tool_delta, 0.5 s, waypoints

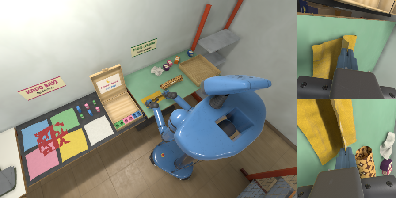R 246 1408 988, -38 72 58, -39 -69 61, 2. L 47 1407 858, -38 72 58, -39 -70 61, 2. Base. Camera 2323, 4 84 54, 100 -5 0

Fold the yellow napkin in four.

R496463507483501500498 L496463506483500500499 B500500500
